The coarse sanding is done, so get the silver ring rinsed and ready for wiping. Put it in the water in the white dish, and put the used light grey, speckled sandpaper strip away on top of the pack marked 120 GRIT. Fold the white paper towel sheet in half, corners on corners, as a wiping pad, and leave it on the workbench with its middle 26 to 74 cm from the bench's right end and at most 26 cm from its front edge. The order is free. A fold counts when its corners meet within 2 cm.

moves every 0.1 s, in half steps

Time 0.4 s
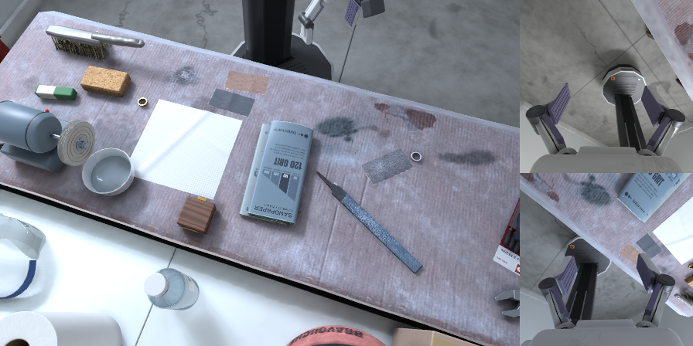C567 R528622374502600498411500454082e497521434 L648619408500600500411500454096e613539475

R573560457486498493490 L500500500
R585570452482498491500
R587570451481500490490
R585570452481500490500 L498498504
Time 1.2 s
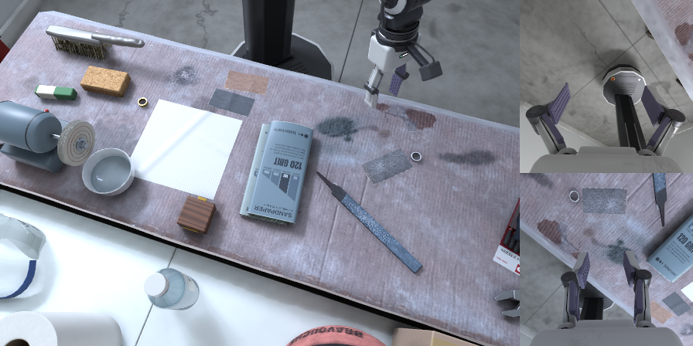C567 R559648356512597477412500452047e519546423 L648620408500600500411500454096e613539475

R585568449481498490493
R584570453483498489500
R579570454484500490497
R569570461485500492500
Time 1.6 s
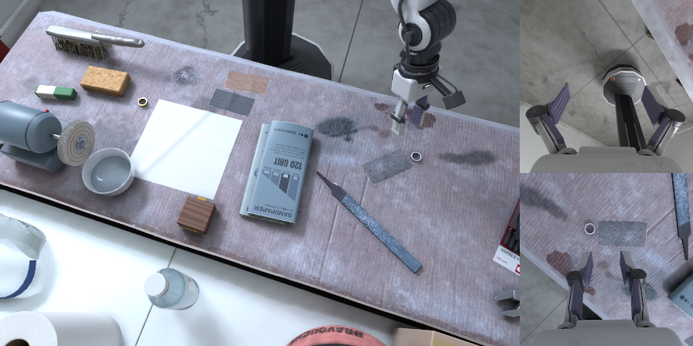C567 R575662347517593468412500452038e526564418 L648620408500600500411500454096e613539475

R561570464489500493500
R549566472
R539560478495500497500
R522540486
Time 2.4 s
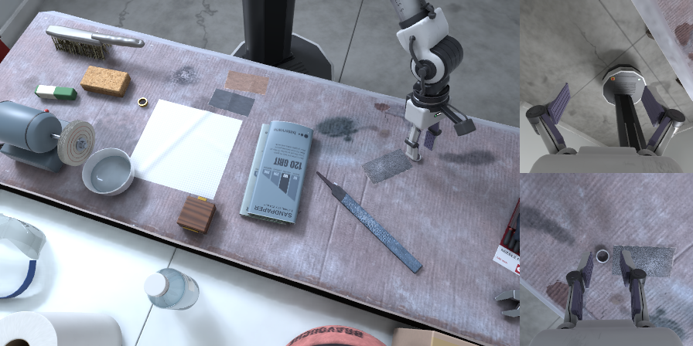C567 R585675341519591464412500452038e529589415 L648620408500600500411500454096e613539475

hold
hold
R495498504
R492496506
hold
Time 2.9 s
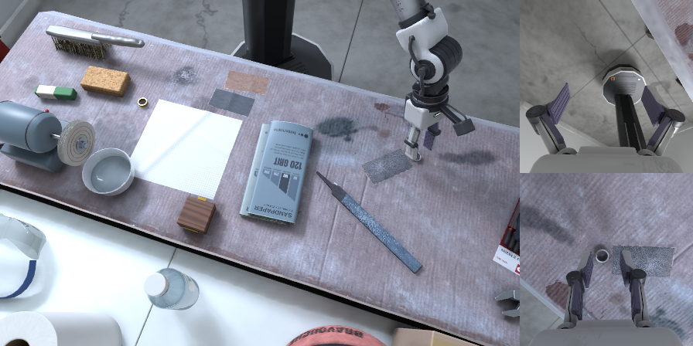C567 R585675341519591464412500452038e529589415 L648620408500600500411500454096e613539475

hold
hold
hold
R507516502
R516534500
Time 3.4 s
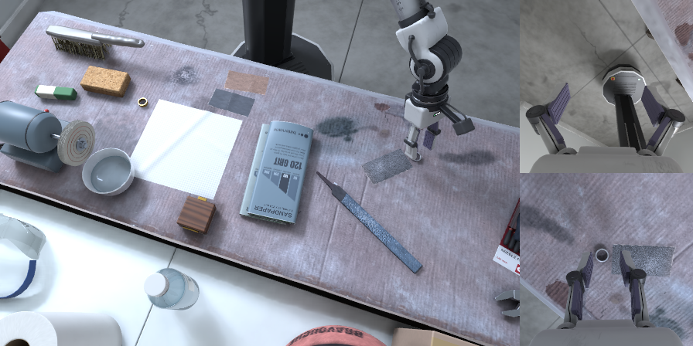C567 R585675341519591464412500452038e530589415 L648620408500600500411500454096e613539475

R514544501
R507538502
R498522504
hold
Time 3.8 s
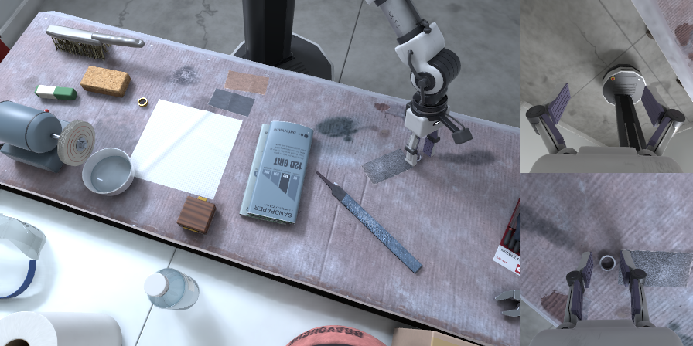C567 R588683340519592465412500452038e530602415 L648620407500600500411500454096e613539475

hold
hold
hold
R495498504500500500477
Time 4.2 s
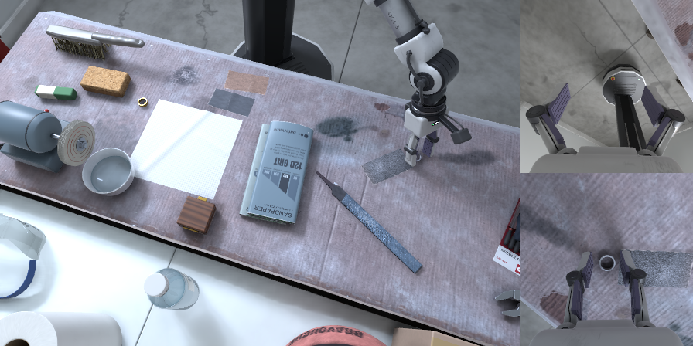C567 R588683340519591464412500452038e529602415 L648620408500600500411500454096e613539475

hold
hold
hold
hold
R495496507
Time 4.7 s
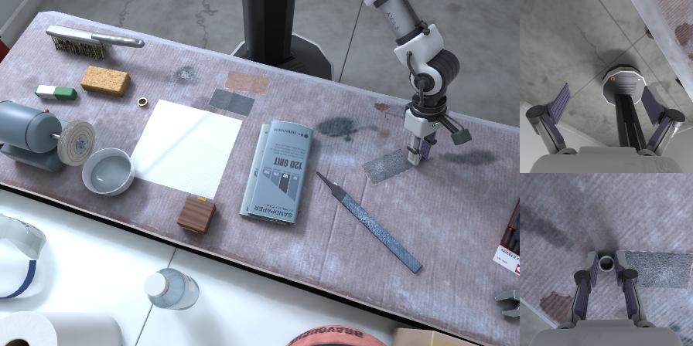C567 R588683340519591464412500452023e529603415 L648620408500600500411500454096e613539475

R495480507
R495452507
R494442505
R494460505
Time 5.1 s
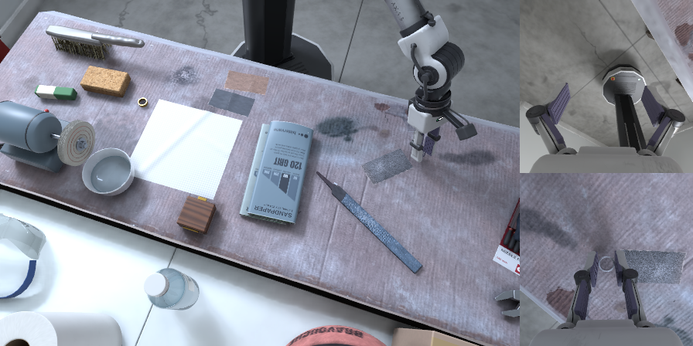C567 R588677340519591464412500452023e530595415 L648620408500600500411500454096e613539475

R495486507
hold
hold
R476474502
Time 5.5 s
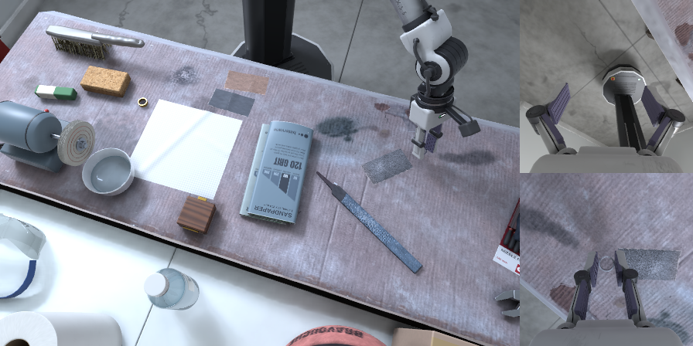C567 R588676340519591464412500452023e530594415 L648620408500600500411500454096e613539475

R452450501502502499500
R421434499502510499500
R398442500506518500500
R381460495508526501500
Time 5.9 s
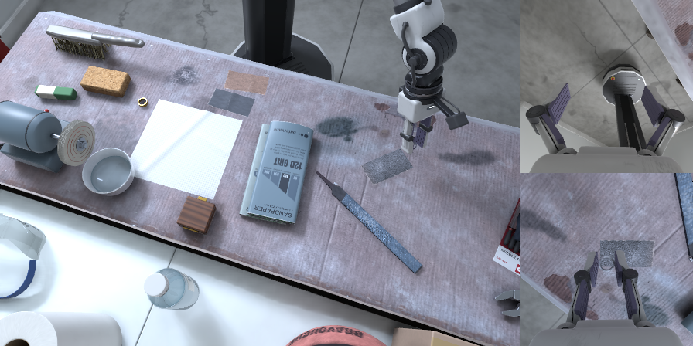C567 R576666340518591464410501456023e526575414 L648620408500600500411500454096e613539475

R374480493510530502500
R371494493510534502500
R370498494508536504500
R370496494507538502500
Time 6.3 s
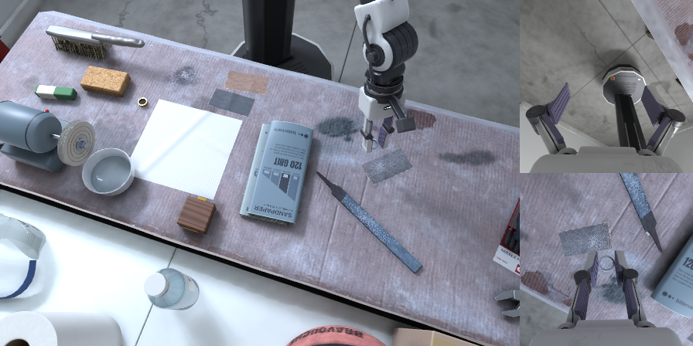C567 R553664338511593466403503475023e516563411 L648620407500600500411500454096e613539475

R368496496505538503500
R368496496505538503500
R370498494505538503500
R371498493504538505500
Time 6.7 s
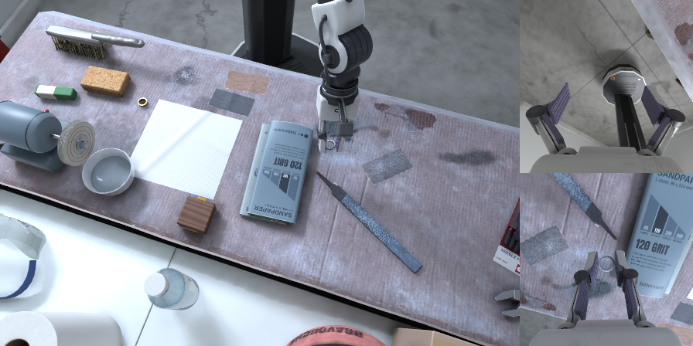C567 R529663337503595468400503499023e503557407 L648620408500600500411500454096e613539475

R371498493502538506500
R370496494501538504500
R370496494501538504500
R370496494501538504500
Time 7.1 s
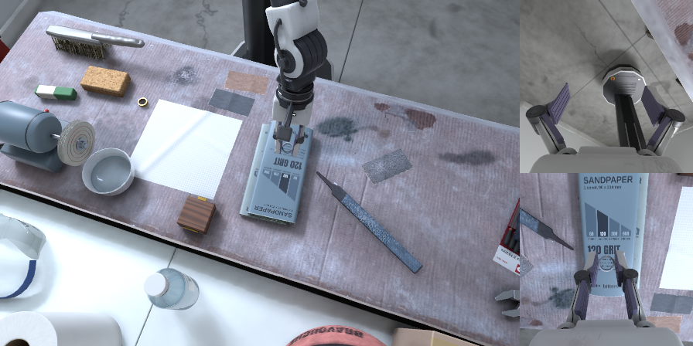C567 R506663336494595470403501522023e488554403 L648620407500600500411500454096e613539475

R369496493500538506500
R370496494498538507500
R370496494497538505500
R370496494495538507500
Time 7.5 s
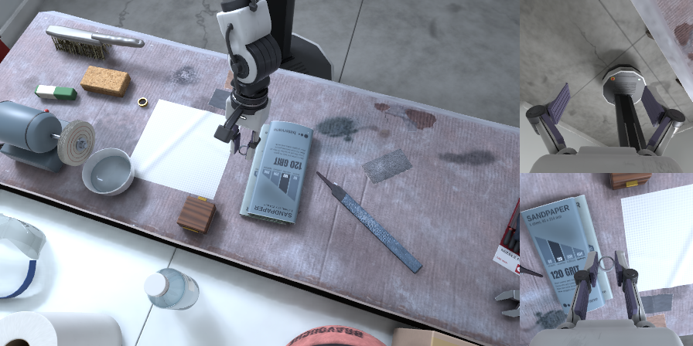C567 R483663334486595472410499544023e471554401 L648620407500600500411500454096e613539475

R370496494495538507500
R371496496495538507500
R370496494495538507500
R370498494494538508500
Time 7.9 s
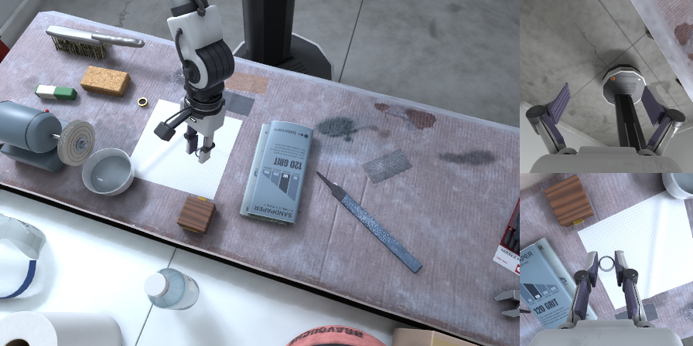C567 R459663332477594474423499564023e454556401 L648620407500600500411500454096e613539475

R370500494494536508500
R373502495492534506500
R371506496494532505500
R371512496495532504500
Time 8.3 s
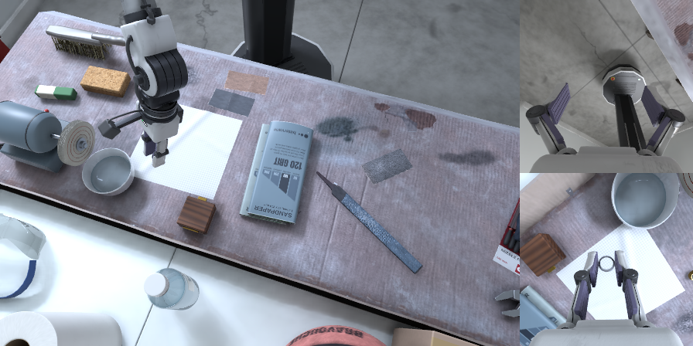C567 R436664331470592477439500579023e440561402 L648620407500600500411500454096e613539475

R375516498498528504500
R392516499498524504500
R418510499498518504500
R453504500
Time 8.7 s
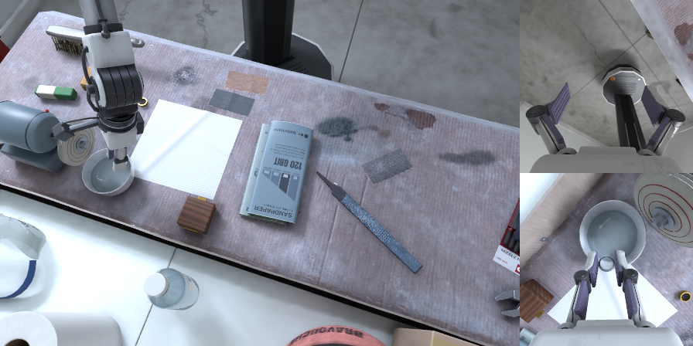C567 R416667330466592481452500588023e432568403 L648620407500600500411500454096e613539475

R478500502
hold
hold
hold
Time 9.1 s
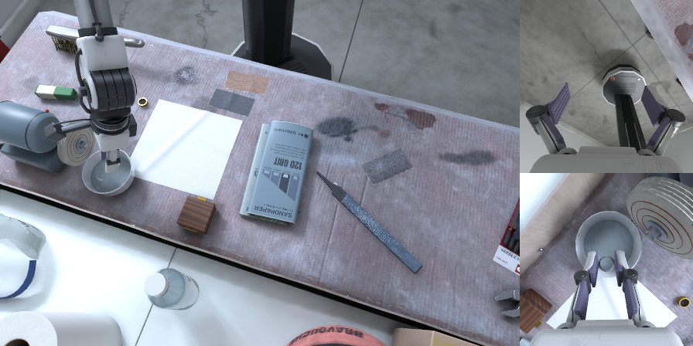C567 R414667329464592481453500588023e431569403 L648620407500600500411500454096e614539475

hold
hold
R504494505
R505494506
hold
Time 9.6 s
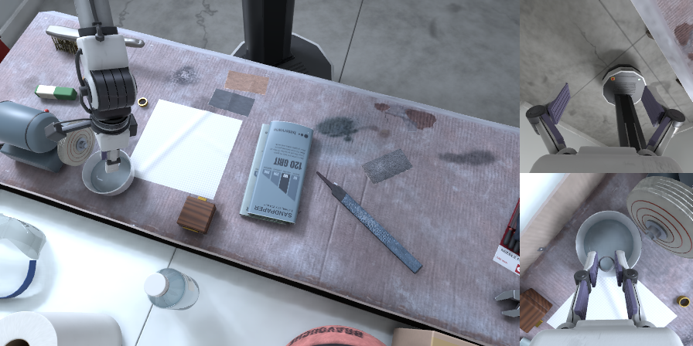C567 R414667330464592481453500588023e431569403 L648620407500600500411500454096e613539475

hold
hold
R490520501498502501500
R480544498
R476558497
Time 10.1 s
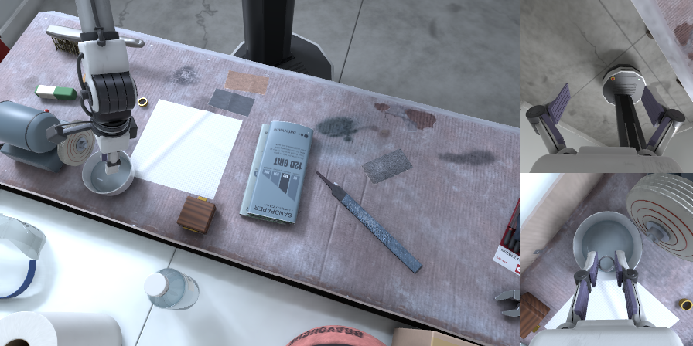C567 R412671329464591482454500589023e432572401 L648620408500600500411500454096e613539475

R479552494
R482544494498500501500
R485536497
R490522501
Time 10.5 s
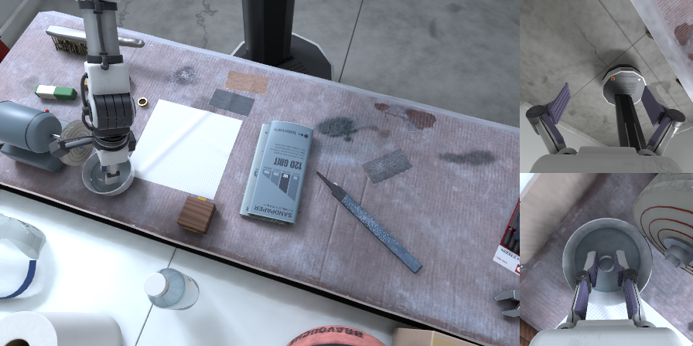C567 R408680327463591482454500589023e435580399 L648620407500600500411500454096e613539475

R497506503500500500510
hold
R501496504
hold
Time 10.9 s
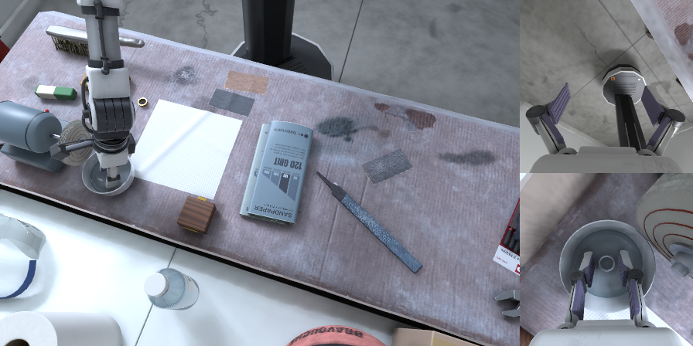C567 R408682327463591482454499589033e436582398 L648620407500600500411500454096e614539475

hold
hold
hold
hold
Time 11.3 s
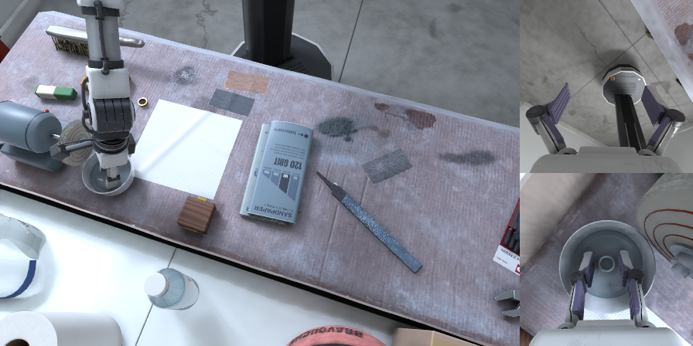C567 R408682327463591482454499589033e436582398 L648620407500600500411500454096e613539475

hold
R502494506
hold
hold
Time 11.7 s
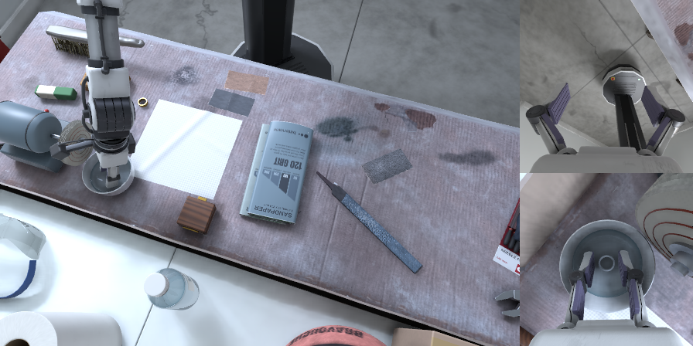C567 R408682327463591482454499589033e435581398 L648620407500600500411500454096e613539475

hold
R512470511
R524442516
R538420520503492500500
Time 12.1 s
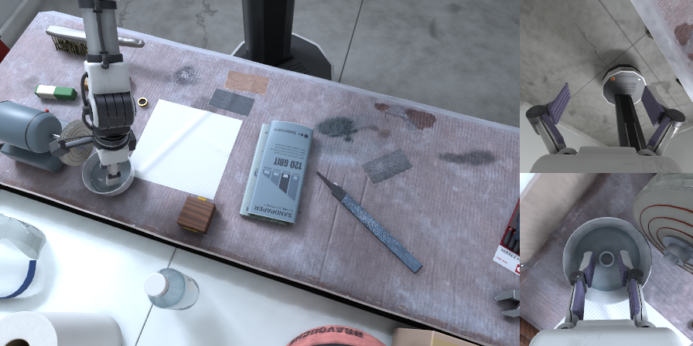C567 R410677328463591482454500589033e434577400 L648620407500600500411500454096e613539475

R542420522507482499497
R541444515517460501500
R538474505524438503500
R533498499529424504500
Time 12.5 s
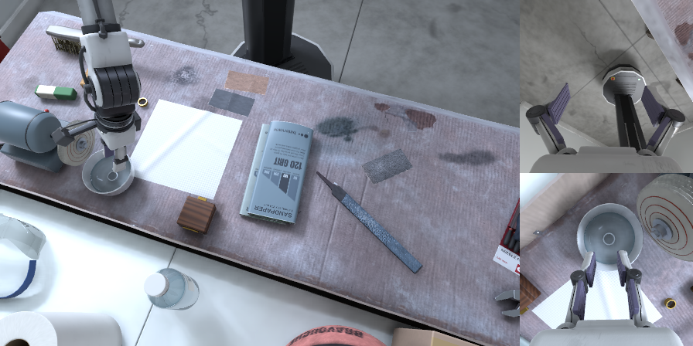C567 R416667330466592481440494580030e432568403 L648619408500600500411500454096e614539475

R533504496528420502500
R530504496525420502500
R527506498523424502500
R516520497515444503497
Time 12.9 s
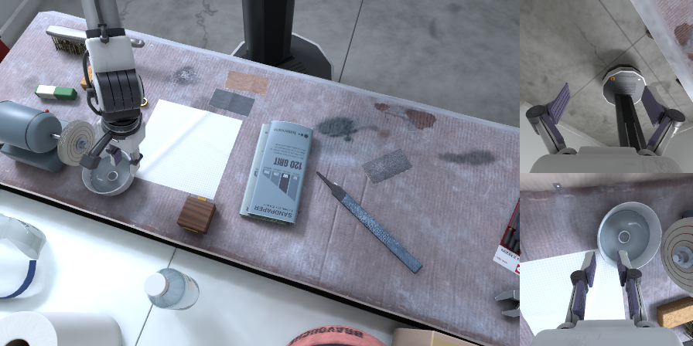C567 R422668329473595482409482538030e434568402 L648620407500600500411500454096e613539475

R505536496508468501497
R493546495
R491542495
R493526498
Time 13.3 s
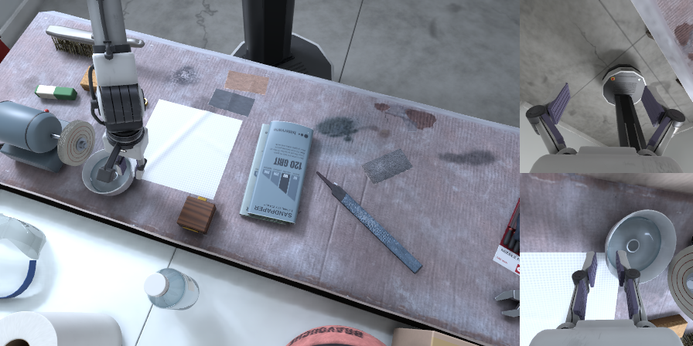C567 R422676327476596483404479518027e437575399 L648620407500600500411500454096e613539475

R497510503500500500473
hold
hold
hold
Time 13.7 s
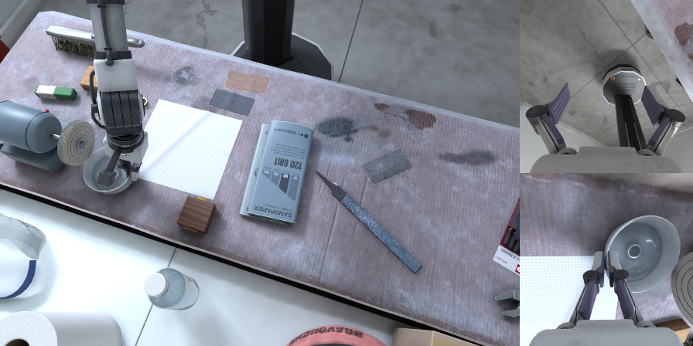C567 R422678327477596483404480518005e438576398 L648620408500600500411500454096e613539475

hold
hold
hold
hold
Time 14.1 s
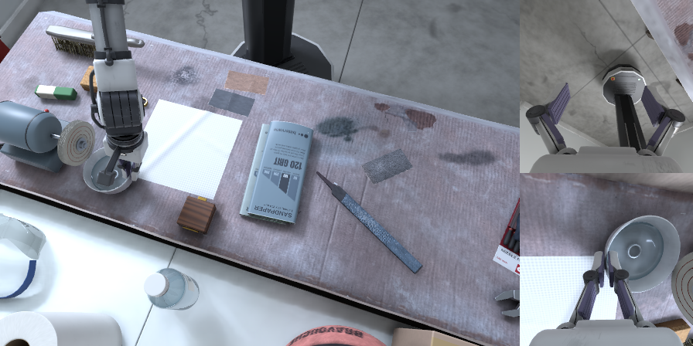C567 R422678327477596483404480518005e438576398 L648620407500600500411500454096e613539475

R501486502
R499480496
R497480484
R496488477
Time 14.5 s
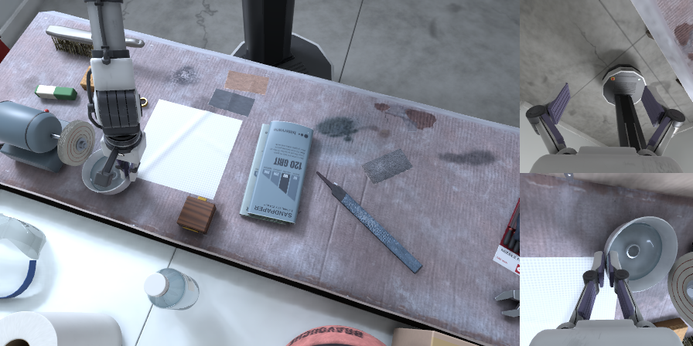C567 R422676325477596483404480518005e438576398 L648620407500600500411500454096e613539475

R496492470
R496496470
R496502480
R498508491
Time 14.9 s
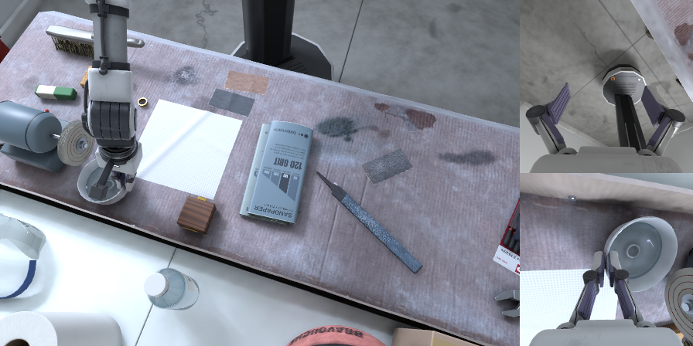C567 R420676319477596484404480518005e442582396 L648620407500600500411500454096e613539475

R500506500
hold
hold
R501496504
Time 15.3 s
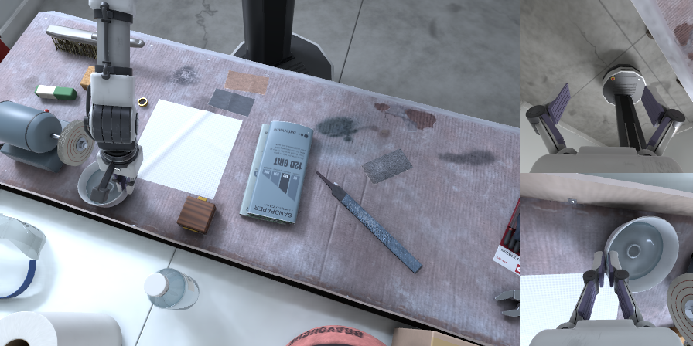C567 R420678319476596483404480518005e443584395 L648620408500600500411500454096e613539475

hold
hold
R501498504
R500500506498498501520
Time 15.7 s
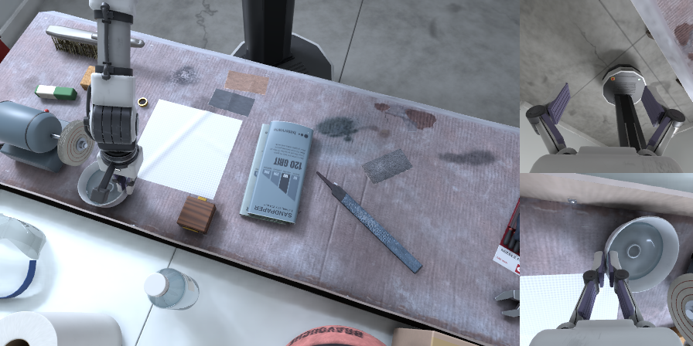C567 R420678319476596483404479518005e443585395 L648620407500600500411500454096e613539475

hold
hold
hold
R506480508
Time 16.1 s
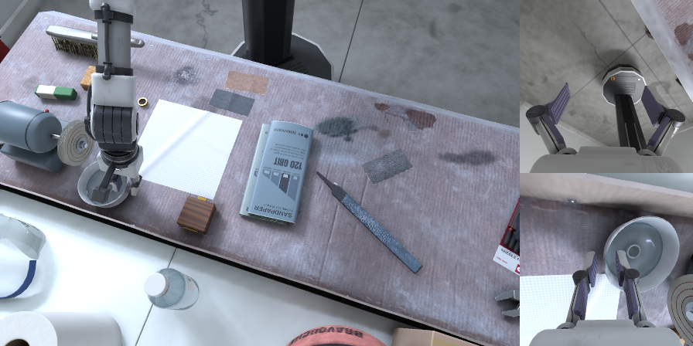C567 R420678319476596483404479517026e443585395 L648620407500600500411500454096e613539475

R513452512
R531428518
R552420522500496497500
R582436523502492496503
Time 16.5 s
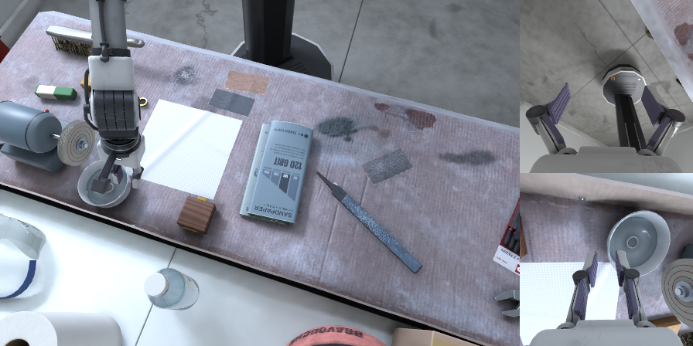C567 R425668321477596482404480517026e441573398 L648620407500600500411500454096e613539475

R608464519500488494500
R625488515500486494505
R631498513499484493500
R634498513501482492500
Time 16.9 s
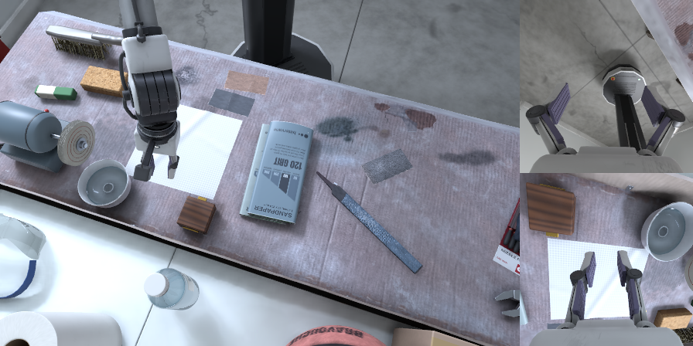C567 R446664323481596480402483509031e449565398 L648620407500600500411500454096e613540475

R631498516499482490500
R632500517499482490505
R632500517498484491500
R633500516498484491500
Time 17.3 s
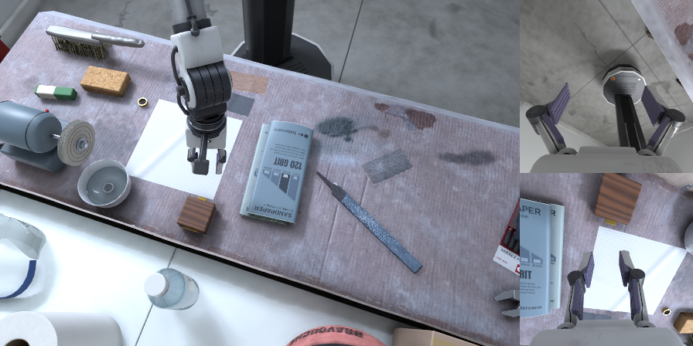C567 R470664325488597478401487498036e463561398 L648620408500600500411500454096e613539475

R635500515498482491500
R634500513498482491504
R632500514496482493500
R632500514496482493500
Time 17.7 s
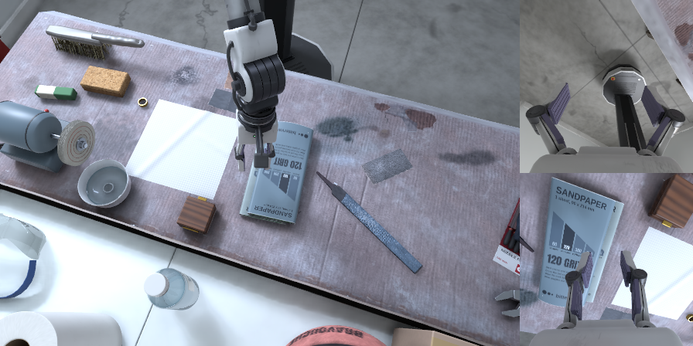C567 R495664327495597475401491487040e479560399 L648620407500600500411500454096e613539475

R633500516496482493500
R632500514497482490504
R635500515495482491500
R632502514495482491500
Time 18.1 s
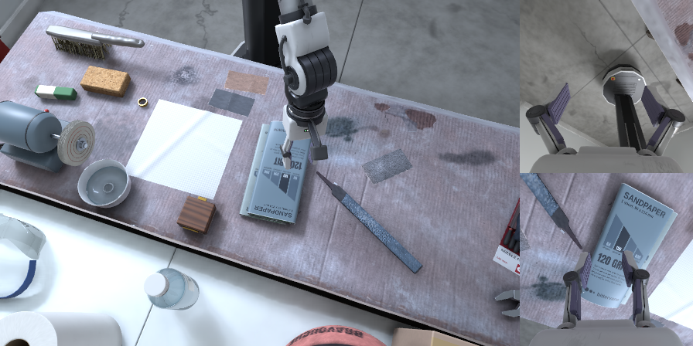C567 R519664329502596473403495477044e495562401 L648620408500600500411500454096e613539475

R633502516496482493500
R633500516495482491504
R635500515495482491500
R631508513494484492500
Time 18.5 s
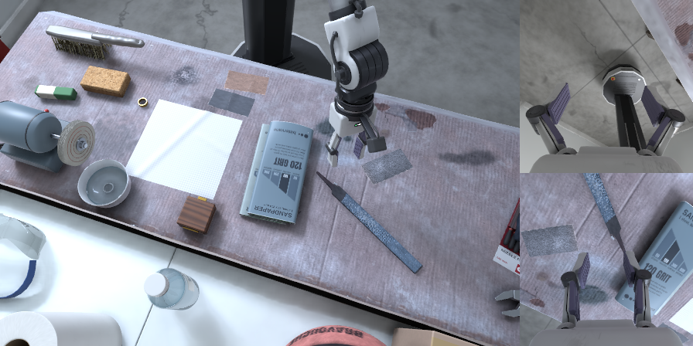C567 R543664331508595470406498466048e509567406 L648620408500600500411500454096e613539475

R627524514495486494500
R614548514496490495500
R597574513
R569584510499496496503
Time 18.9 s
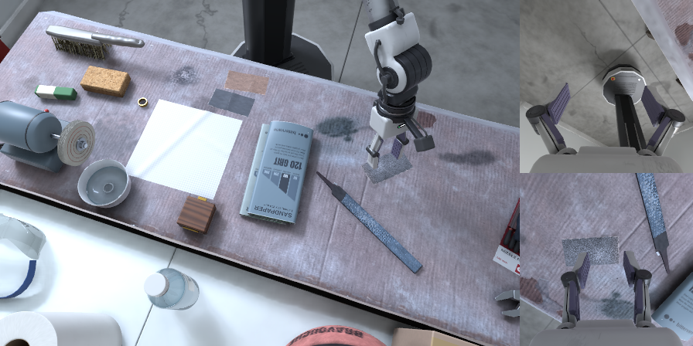C567 R565672333512594469408498460048e520582408 L648620408500600500411500454096e613539475

R539580509
R516556507
R504530507
hold
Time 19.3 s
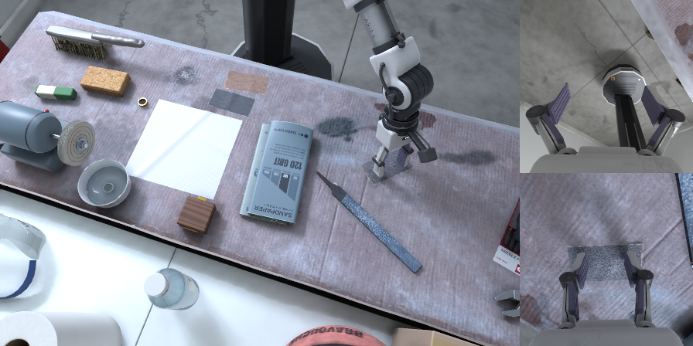C567 R570684334513594469409500459051e522596409 L648620407500600500411500454096e613539475

hold
hold
hold
hold
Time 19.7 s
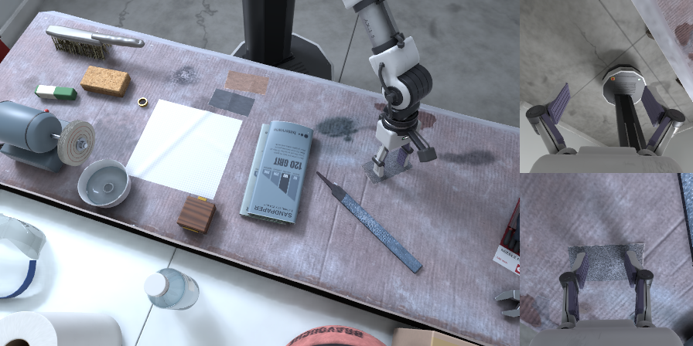C567 R570684334514594469409500459051e522596409 L648620408500600500411500454096e613539475

hold
hold
R493498504
hold
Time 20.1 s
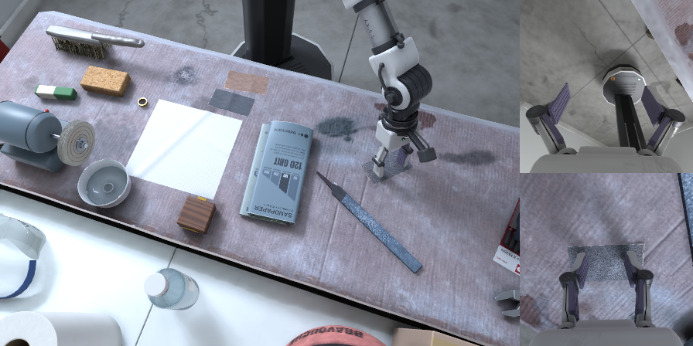C567 R570684334514594469409500459051e522596409 L648620408500600500411500454096e613539475

hold
R495498504
hold
hold
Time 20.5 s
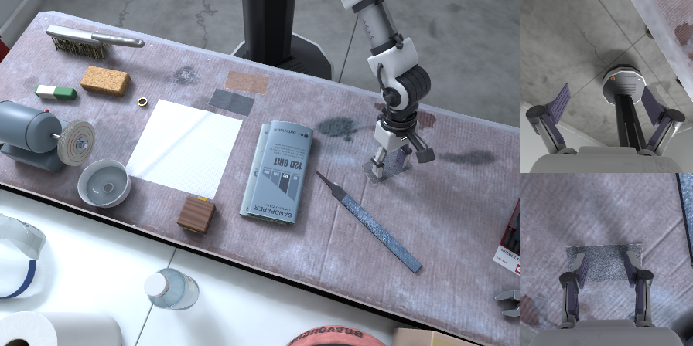C567 R570684333514594469409500459051e522596409 L648620408500600500411500454096e613539475

R497498505
R496502511
R497504515
R497506513
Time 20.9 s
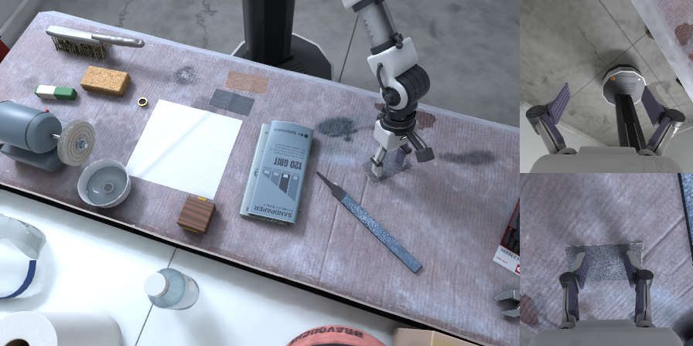C567 R570684334514594469409500459051e522595409 L648620408500600500411500454096e613539475

R498506510500500500490
R495504507500500500490
R495504507501500502490
R495504504501500502490
